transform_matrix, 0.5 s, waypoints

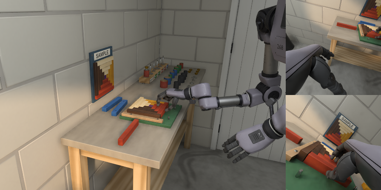R 457 -350 891, 49 -19 -85, 77 -35 53, 35, tips 15 21 125, 23 71 126, 5 71 126, -11 41 62, -27 37 57. L 236 68 930, -19 -63 -75, -96 -5 28, 96, tips 15 12 123, 26 -105 124, 5 -106 125, -16 -106 122, -40 -102 103. Base. Camera 647 770 1387, -7 -93 -36, -100 7 2
right matrix: 0.404 0.770 0.494 0.457 0.915 -0.354 -0.195 -0.350 0.025 0.531 -0.847 0.891; gripper: 0.035; thumb: 0.015 0.021 0.125; index: 0.023 0.071 0.126; middle: 0.005 0.071 0.126; ring: -0.011 0.041 0.062; little: -0.027 0.037 0.057
left matrix: 0.221 -0.957 -0.187 0.236 -0.772 -0.054 -0.634 0.068 0.596 0.285 -0.751 0.930; gripper: 0.096; thumb: 0.015 0.012 0.123; index: 0.026 -0.105 0.124; middle: 0.005 -0.106 0.125; ring: -0.016 -0.106 0.122; little: -0.040 -0.102 0.103
base: 0.000 0.000 0.000

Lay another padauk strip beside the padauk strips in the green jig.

right matrix: 0.400 0.768 0.500 0.459 0.916 -0.351 -0.194 -0.351 0.026 0.535 -0.844 0.891; gripper: 0.036; thumb: 0.015 0.022 0.124; index: 0.023 0.073 0.125; middle: 0.005 0.074 0.126; ring: -0.011 0.040 0.066; little: -0.027 0.037 0.058
left matrix: 0.221 -0.957 -0.187 0.236 -0.772 -0.054 -0.634 0.069 0.596 0.285 -0.750 0.930
